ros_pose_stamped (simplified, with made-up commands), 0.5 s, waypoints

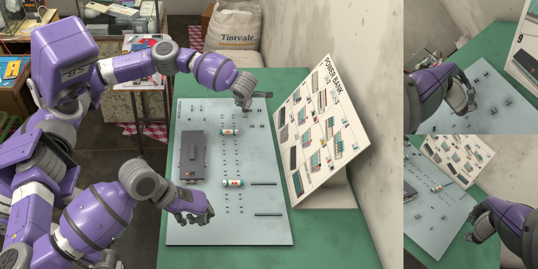R 476 -318 124, 1 0 -100, 98 17 1, 26, tips 15 27 124, 24 67 125, 6 67 126, -10 40 66. L 654 207 30, 1 0 -100, -6 -100 0, 6, tips 18 -31 107, 18 -60 108, 6 -43 66, -10 -41 59. Base. Camera 509 -857 911, -1 73 -68, 100 0 -1
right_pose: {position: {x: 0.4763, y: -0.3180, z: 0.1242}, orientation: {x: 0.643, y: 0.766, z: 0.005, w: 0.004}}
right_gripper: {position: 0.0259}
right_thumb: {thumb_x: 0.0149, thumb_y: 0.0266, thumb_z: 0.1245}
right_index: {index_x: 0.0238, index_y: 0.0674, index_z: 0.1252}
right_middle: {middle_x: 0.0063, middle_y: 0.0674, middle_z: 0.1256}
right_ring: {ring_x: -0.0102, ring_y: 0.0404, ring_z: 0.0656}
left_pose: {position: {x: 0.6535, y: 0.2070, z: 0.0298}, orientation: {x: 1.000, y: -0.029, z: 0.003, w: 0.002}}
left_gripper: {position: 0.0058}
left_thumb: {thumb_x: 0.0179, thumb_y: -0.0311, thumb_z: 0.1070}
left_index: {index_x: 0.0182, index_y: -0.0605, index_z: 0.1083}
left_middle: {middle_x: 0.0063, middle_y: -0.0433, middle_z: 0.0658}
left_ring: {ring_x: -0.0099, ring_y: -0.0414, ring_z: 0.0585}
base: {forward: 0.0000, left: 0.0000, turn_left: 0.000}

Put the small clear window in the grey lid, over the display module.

right_pose: {position: {x: 0.4762, y: -0.3180, z: 0.1242}, orientation: {x: 0.643, y: 0.766, z: 0.005, w: 0.004}}
right_gripper: {position: 0.0260}
right_thumb: {thumb_x: 0.0150, thumb_y: 0.0264, thumb_z: 0.1245}
right_index: {index_x: 0.0238, index_y: 0.0668, index_z: 0.1252}
right_middle: {middle_x: 0.0063, middle_y: 0.0668, middle_z: 0.1256}
right_ring: {ring_x: -0.0102, ring_y: 0.0407, ring_z: 0.0652}
left_pose: {position: {x: 0.6086, y: 0.1363, z: 0.0682}, orientation: {x: 1.000, y: -0.021, z: 0.001, w: 0.000}}
left_gripper: {position: 0.0000}
left_thumb: {thumb_x: 0.0180, thumb_y: -0.0350, thumb_z: 0.1048}
left_index: {index_x: 0.0191, index_y: -0.0551, index_z: 0.1059}
left_middle: {middle_x: 0.0063, middle_y: -0.0443, middle_z: 0.0640}
left_ring: {ring_x: -0.0099, ring_y: -0.0415, ring_z: 0.0583}
base: {forward: 0.0000, left: 0.0002, turn_left: 0.000}
